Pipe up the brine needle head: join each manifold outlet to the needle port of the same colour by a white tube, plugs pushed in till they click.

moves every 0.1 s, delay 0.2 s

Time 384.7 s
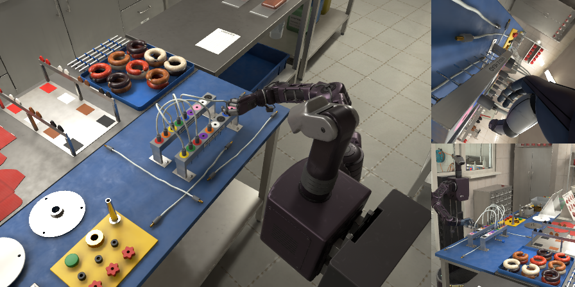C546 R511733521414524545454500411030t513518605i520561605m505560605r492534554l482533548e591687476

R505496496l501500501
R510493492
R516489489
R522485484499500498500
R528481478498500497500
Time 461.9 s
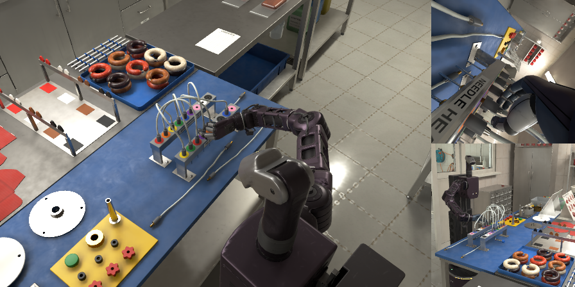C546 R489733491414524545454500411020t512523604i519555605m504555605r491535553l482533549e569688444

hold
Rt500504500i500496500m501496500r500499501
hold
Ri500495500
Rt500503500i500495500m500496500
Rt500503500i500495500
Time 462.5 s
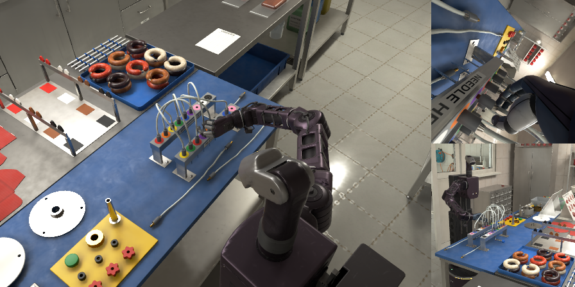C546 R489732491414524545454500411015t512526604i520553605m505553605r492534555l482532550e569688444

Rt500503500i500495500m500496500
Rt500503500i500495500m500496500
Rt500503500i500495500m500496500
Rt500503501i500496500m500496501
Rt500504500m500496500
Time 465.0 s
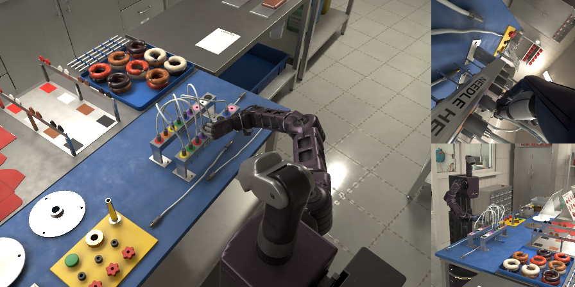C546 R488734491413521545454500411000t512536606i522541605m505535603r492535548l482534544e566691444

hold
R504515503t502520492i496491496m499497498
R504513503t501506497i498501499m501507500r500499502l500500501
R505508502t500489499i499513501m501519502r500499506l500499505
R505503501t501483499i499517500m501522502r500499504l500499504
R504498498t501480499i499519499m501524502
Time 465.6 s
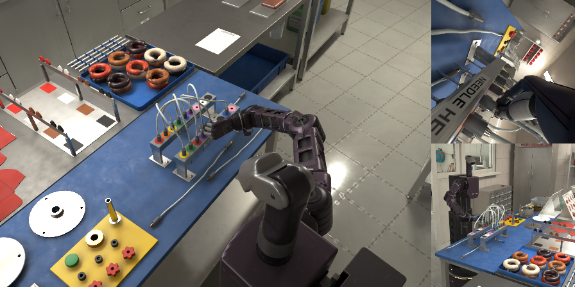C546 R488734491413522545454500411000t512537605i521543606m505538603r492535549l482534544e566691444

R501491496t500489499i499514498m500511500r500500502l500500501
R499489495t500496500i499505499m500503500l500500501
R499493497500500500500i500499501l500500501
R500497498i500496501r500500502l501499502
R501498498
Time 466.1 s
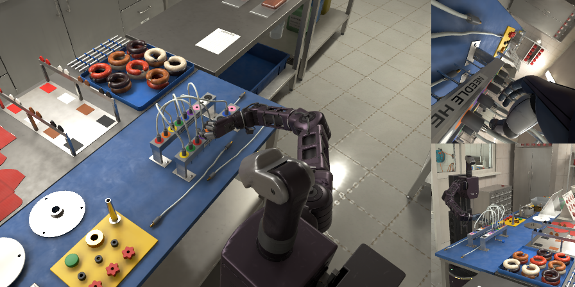C546 R489732491414524545454500411031t513518604i519563604m506560605r492534553l482533548e569688444

R505496496t500501500m499499500l500500501
R509493493
R518491490499502499500
R526489487498504497500
R537487484495508494500
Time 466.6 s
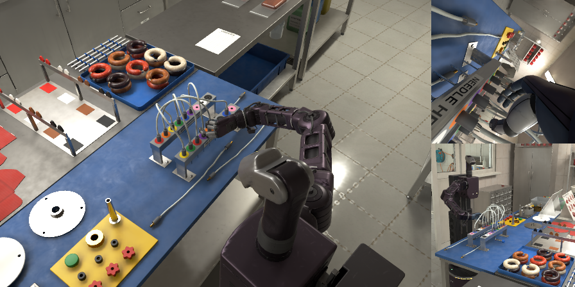C546 R492731490414524545454500411028t513519604i519560605m505559605r492534555l482533550e572687444

R545487481493512491500
R548489480490515490500m500501500
R544492482490515490500
R532494487491511492500
R521496492494507494500
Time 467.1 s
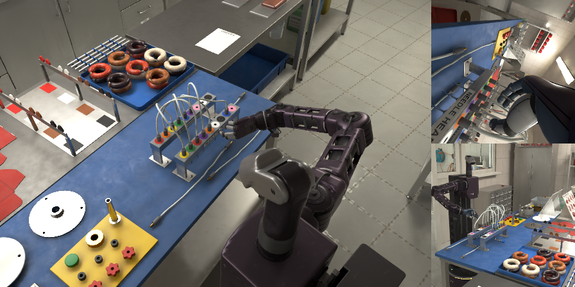C546 R511726483427539556438497421028t513519604i519560605m505560605r492534555l482533550e595680434

R510498496
R503500498499501499500
hold
hold
hold
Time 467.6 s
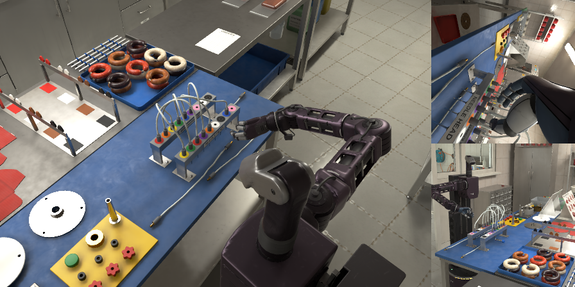C546 R520725480435548559431497427028t513519604i519560605m505560605r492534555l482533550e604679427

hold
B500501500
B498508500
B495522500
B492537500
R496496494 B490549499
B488557499
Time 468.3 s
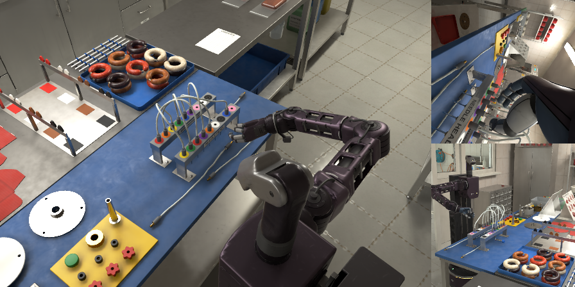C546 R517726477435548559431496427028t513519604i519560605m505560605r492534555l482533550e602679424

B488559499
B488556499
B490546499
B493533500
B496518500
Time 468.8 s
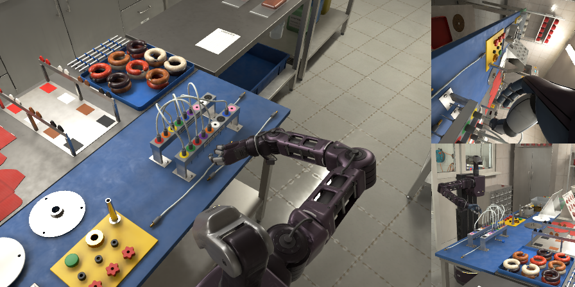C546 R501725451435548559431497428028t513519604i519560605m505560605r492534555l482533550e587679400

hold
hold
hold
hold
hold
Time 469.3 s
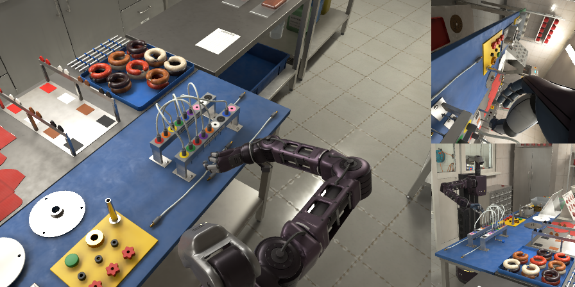C546 R498725446435548559431496428028t513519604i519560605m505560605r492534555l482533550e582679392

hold
hold
hold
R501501501499502498500
R502501503497504496500
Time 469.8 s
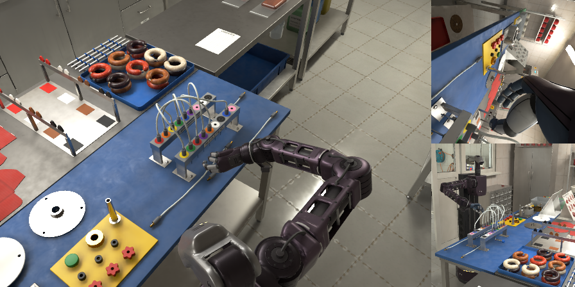C546 R498725446435548559431497428028t513519604i519560605m505560605r492534555l482533550e582679392

R506503507493508493500
R509506510490512490500
R513510515486516486500
R515511518482519485500
R517512521479521485500
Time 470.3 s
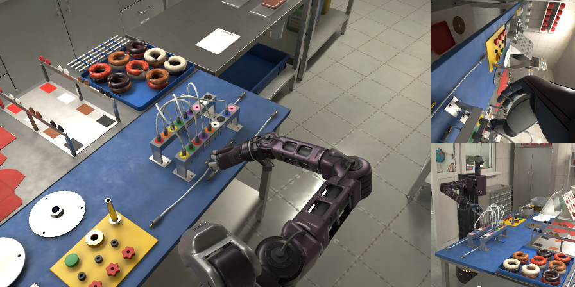C546 R501727449448560561423497437028t513519604i519560605m505560605r492534555l482533550e582678392

R516513521478522486500
R512514520478524488500
R507514519477525490500
R501515515478526493500
R496515513479526496500
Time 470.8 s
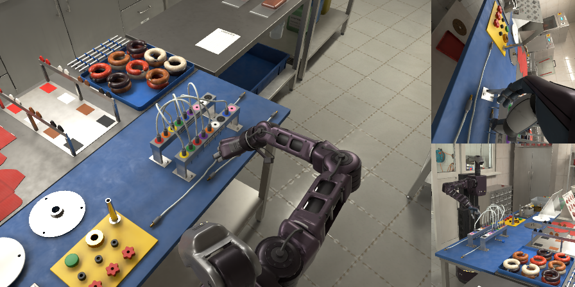C546 R509735459484587547405500468028t513519604i519560605m505560605r492534555l482533550e577678397

R492516511480527498500
R490517510479528501500
R489518510480528503500
R489519510480528504500
R490518510481528506500e474507511
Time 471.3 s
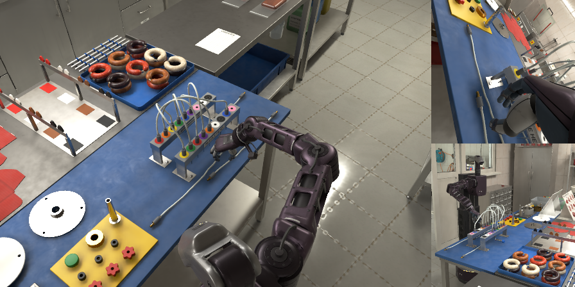C546 R507743464502599515401500511028t513519604i519560605m505560605r492534555l482533550e565679404

R491518509482527508500
R492515508485524508500
R494513506488520507500
R496509504492515506500
R497505502495509504500
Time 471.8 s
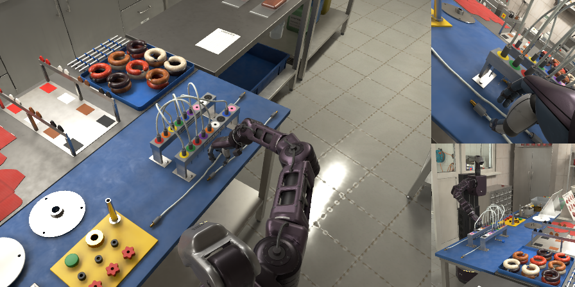C546 R503752468491599486414500552028t513519604i519560605m505560605r492534555l482533550e554683408

R498502500498504502500
R499500499
hold
hold
hold
R497503495
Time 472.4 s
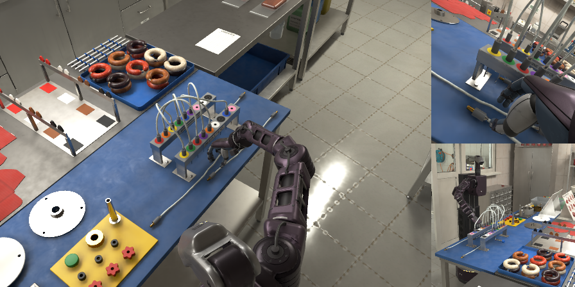C546 R502754469485597481421500561028t513519604i519560605m505560605r492534555l482533550e551686409

R495508491500501500500
R492515487
R491519485
R492520488
R495518493
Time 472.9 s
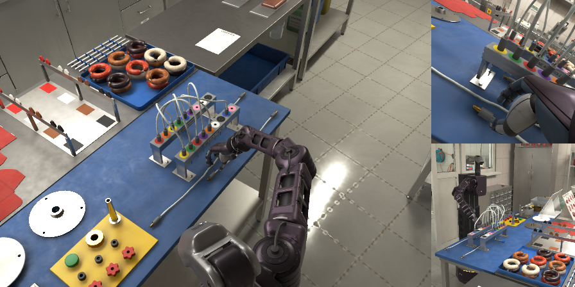C546 R500758466485597481421500562028t513519604i519560605m505560605r492534555l482533550e552686409

R498514497
R499510498
hold
R500502498500500499500
Rm500500501
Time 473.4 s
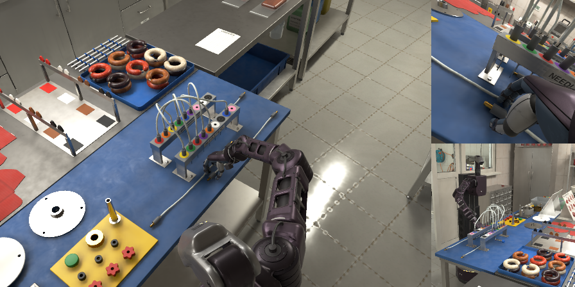C546 R498765464484597481421499562028t513519604i519560605m505559604r492534555l482533550e550690408

Rt500504500i500496500m500497501
hold
Rt500504500i500495500m500496501
R501502498t500504500i500495500m500496501
Ri500495500m500496500
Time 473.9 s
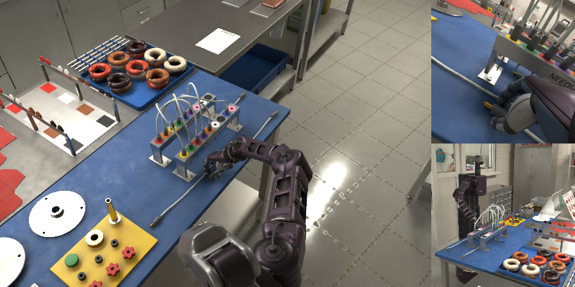C546 R498765464485597482422499562022t513522604i519556605m505558605r492534555l482533550e550690408

Rt499503500i500495500m500496500
Rt499504500i500495500m500496500
Rt500499500i501500500m500496501
Rt500499500m500496501
Rm500496501
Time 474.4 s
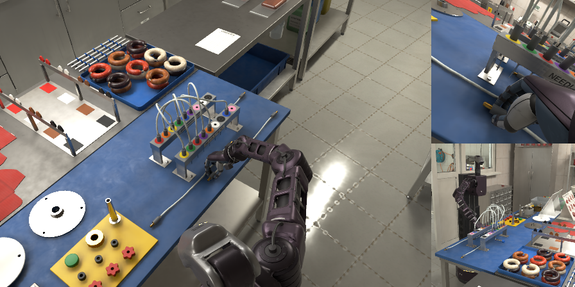C546 R498765464485597481422499562014t513526605i520551606m505553605r492534555l482533550e550690408

Rm500495501
Rt500507498i499496499m500499499
Rt501517494i498492497m499495497r500500498l501500499
Rt502525490i498488496m499491495l501500498
Rt503524490i498488495m499489495r500500497
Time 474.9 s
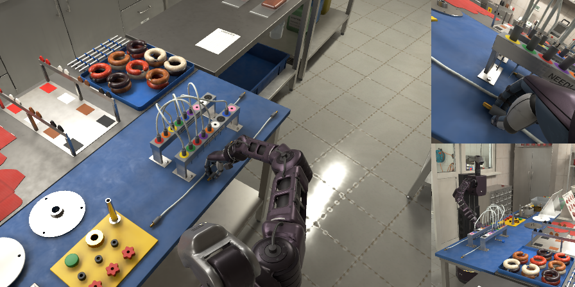C546 R498765464485597481422499562013t513525604i520550605m506550605r492534555l482533550e550690408

Rt503523491l501500498
Rr500500498l500500498
Rr499500498
Rr499500498l500500498
hold
R500500498r500501498l500501498
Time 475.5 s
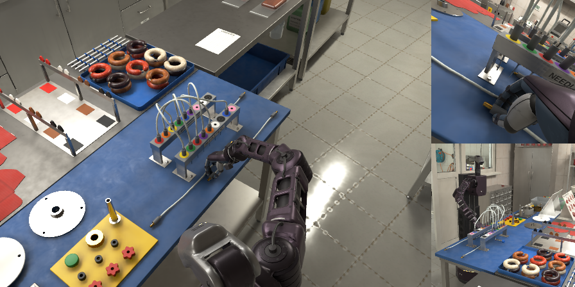C546 R498765464485597481422500562010t513527604i520550605m506550604r492534551l482533546e550690408

R500498498
R500493498
R500485499t502519493i498490496m499491496r500501498l500501499
R500476498501500500500t502516495i498492497m499493497
R502468497502498499500l500501499
R503460494505495497500r500501499
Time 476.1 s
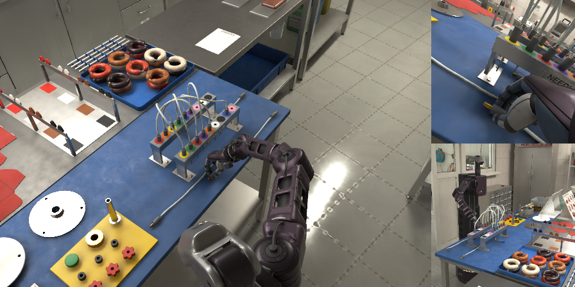C546 R498763464485597481421500562010t512527604i520550605m505550605r492535548l482534544e551689408

R506453493508493495500t502518494i498491497m500492497
R508446489512490494500t503520492i498490496m500491496
R511439487515486493500t503522491i498488496m500490495
R513435483519483493500t503523490i498487495m499489494
R516433482522481493500
